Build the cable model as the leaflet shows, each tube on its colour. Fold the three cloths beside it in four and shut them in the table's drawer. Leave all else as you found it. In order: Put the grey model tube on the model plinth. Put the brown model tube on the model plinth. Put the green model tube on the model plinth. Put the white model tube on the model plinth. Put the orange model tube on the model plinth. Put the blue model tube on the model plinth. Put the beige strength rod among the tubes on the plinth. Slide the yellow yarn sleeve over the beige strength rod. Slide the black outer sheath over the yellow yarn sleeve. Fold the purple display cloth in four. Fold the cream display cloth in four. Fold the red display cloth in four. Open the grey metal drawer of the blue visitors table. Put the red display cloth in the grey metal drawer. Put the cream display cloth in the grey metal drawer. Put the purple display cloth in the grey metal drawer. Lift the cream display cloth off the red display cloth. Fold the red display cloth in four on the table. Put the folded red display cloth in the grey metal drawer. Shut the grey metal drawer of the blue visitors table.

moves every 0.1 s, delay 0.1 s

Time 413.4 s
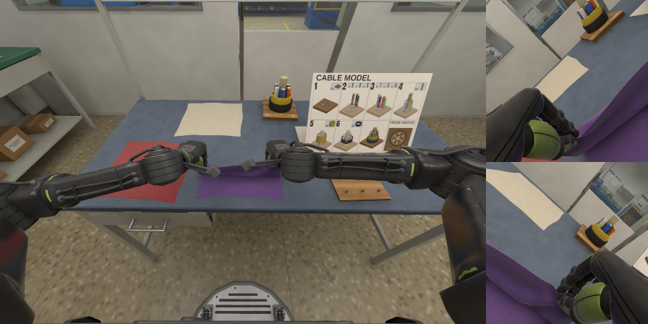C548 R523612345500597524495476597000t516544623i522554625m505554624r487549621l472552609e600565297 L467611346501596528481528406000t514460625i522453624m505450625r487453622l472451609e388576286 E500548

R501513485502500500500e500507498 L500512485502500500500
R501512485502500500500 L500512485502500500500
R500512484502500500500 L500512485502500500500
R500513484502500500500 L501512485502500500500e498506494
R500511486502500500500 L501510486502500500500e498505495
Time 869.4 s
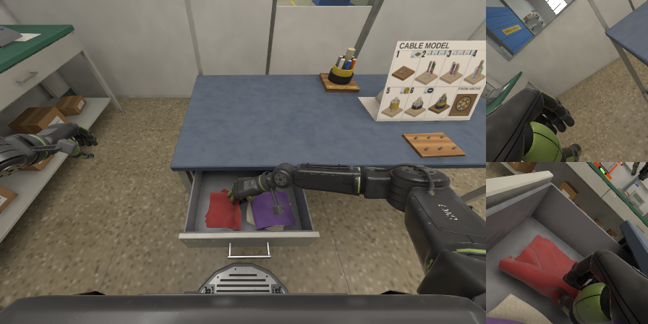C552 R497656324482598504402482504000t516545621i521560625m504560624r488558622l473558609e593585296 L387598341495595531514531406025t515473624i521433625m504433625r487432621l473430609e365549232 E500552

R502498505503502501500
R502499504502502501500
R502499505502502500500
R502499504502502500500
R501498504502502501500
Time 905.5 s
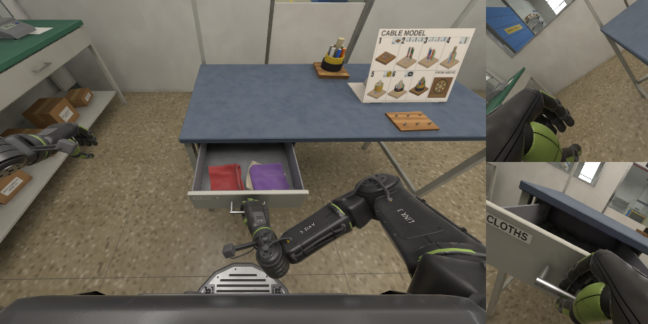C552 R501651311475590536500463593009t515539625i521564625m504562625r487561622l472562610e581594296 L387598341495595531514531406025t515473624i521433625m504433625r487432621l473430609e365549232 E500552

Rt501508497i500495499m500497499
Rt501511496i500494498r500498499
Rt501510497r500497499l501497499
hold
Rr500498499
Ri499496499l500498500
hold
R500499500
R500499502
R501499504l500497499
R501499506
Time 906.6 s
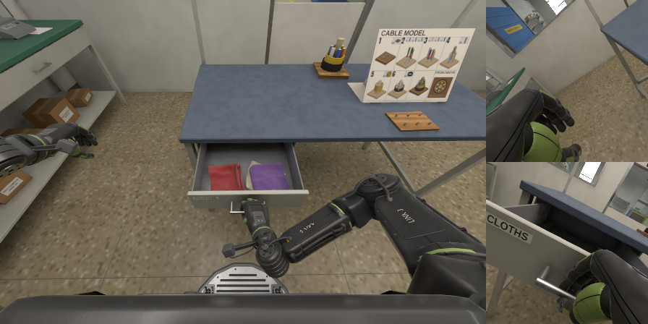C552 R501651312474590536500463593007t515539624i520562625m504560625r487559621l472561610e581594297 L387598341495595531514531406025t515473624i521433625m504433625r487432621l473430609e365549233 E500552

R501499509r501499500
R501498511e499495504
R501498513l501499500e499494505
R501498515e500494504
R501498517e501494503
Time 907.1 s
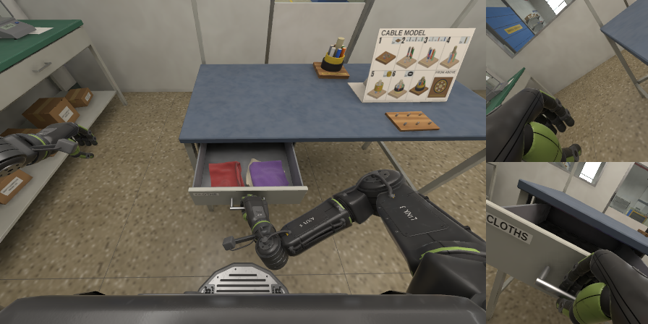C552 R501651317474590536500463593007t515539624i520561625m504560625r488559621l472560609e581591298 L387598341495595531514531406025t515473624i521433625m504433625r487432621l473430609e365549232 E500552

R501499518l500499500e501494503
R501498519i500498499e501493503
R501498520e501493504
R501498520i500498500e500493504
R502498519e500494503
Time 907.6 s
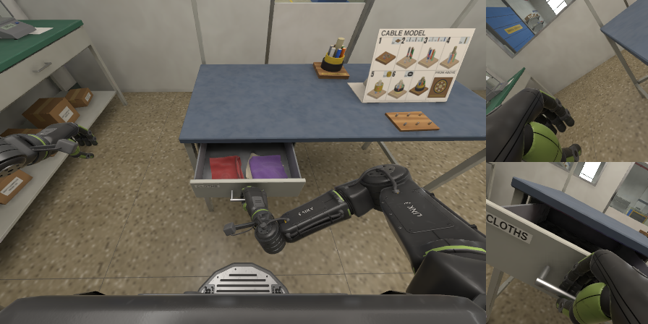C552 R501651325474590535500463593006t515539624i520561624m504560624r488559621l472560610e582588300 L387598341495595531515531406025t515473624i521433625m504433625r487432621l473430609e365549232 E500552

R502498519e500494503
R501498519e500494503
R501498519l499498499e499495503
R501498519t501511496m500499500e499495503
R502498519e499495503
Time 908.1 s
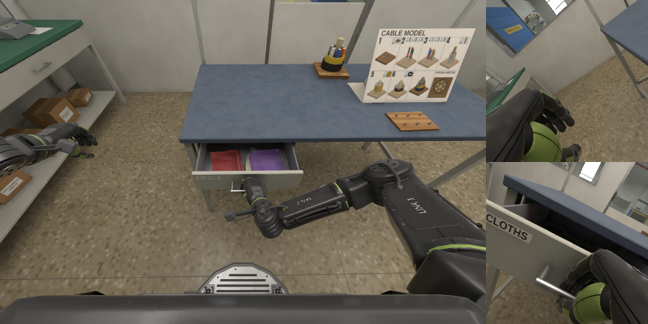C552 R501652334474590536500463593006t515539624i520561625m504560624r488559621l472560609e582586301 L387598341495595531514531406025t515473624i521433625m504433625r487432621l473430609e365549232 E500552

R502497519l500499500e499495503
R501497519e498495503
R501497519e497495503
R502497519t500510497e498495503
R502497519e498496503
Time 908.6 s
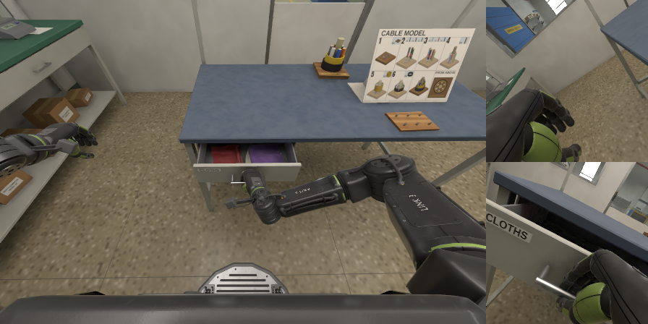C552 R501652344474590535500463593005t516540624i520561625m504559624r488559621l472560609e582583303 L387598341495595531515531406025t515473624i521433625m504433625r487432621l473430609e365549232 E500552

R502497519e497496503
R502497519e497496503
R502497519e496496503
R502497519501501500500e496496503
R502497518
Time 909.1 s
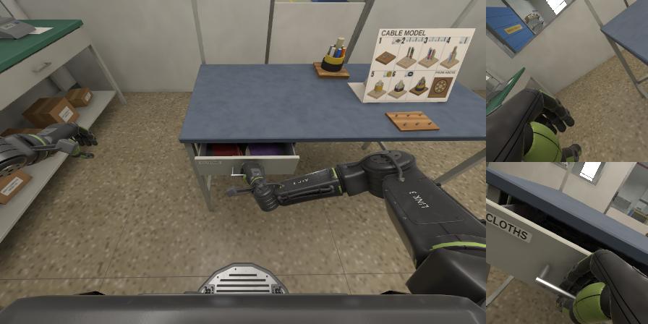C552 R501652353474590535500463593005t516540624i520561625m504559624r488559621l472560609e580581304 L387598341495595531515531406025t515473624i521433625m504433625r487432621l473430609e365549232 E500552

R502497517
R502497515
R502497513t499510496
R502497512
R502497510
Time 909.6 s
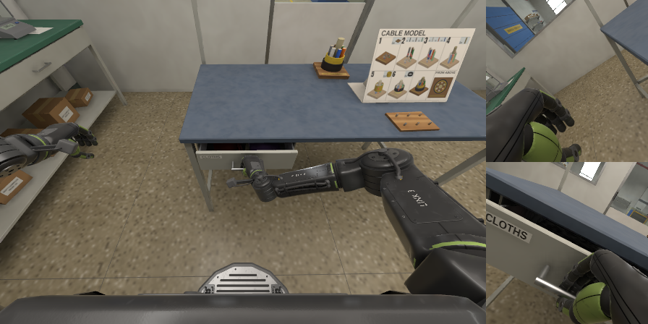C552 R501652359474590536500463593005t515540624i520561625m504559624r488559621l472560609e579581304 L387598341495595531515531406025t515473624i521433625m504433625r487432621l473430609e365549232 E500552

R503497508l500498500
R503497506
hold
R502497503
hold
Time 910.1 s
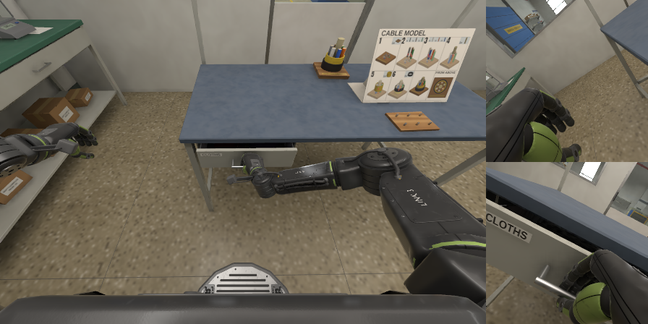C552 R501652362474590536500463593005t515540624i520560625m504559624r488559621l472560610e578581305 L387598341495595531514531406025t515473624i521433625m504433625r487432621l473430609e365549232 E500552

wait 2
R503497502
R503497503
R503497505
R502497506e497496503
R502497505
R502497505
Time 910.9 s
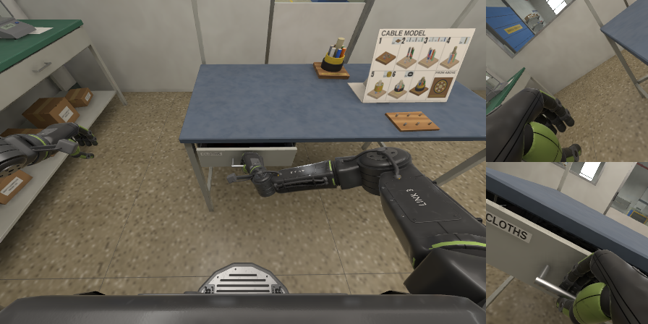C552 R501651363474590536500463593005t515540624i520560625m504559624r488559621l472560610e578580305 L387598341495595531514531406025t515473624i521433625m504433625r487432621l473430609e365549232 E500552

R502497505
R503497505
R503497505
R502497505
R502497506
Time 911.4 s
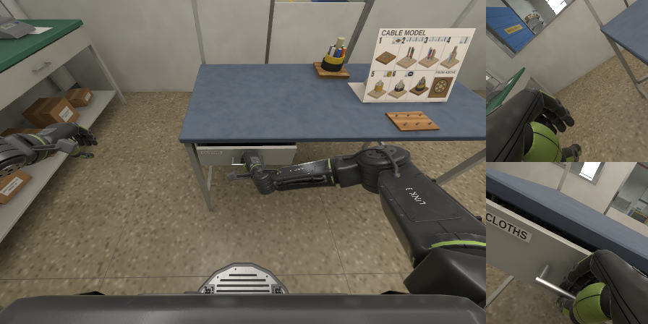C552 R501652365474590536500463593005t515540624i520560625m504559624r488559621l472560610e577580306 L387598341495595531514531406025t515473624i521433625m504433625r487432621l473430609e365549232 E500552

R502497505
R502497505
R502496505t499509497
R502496505l501498499
R502497505
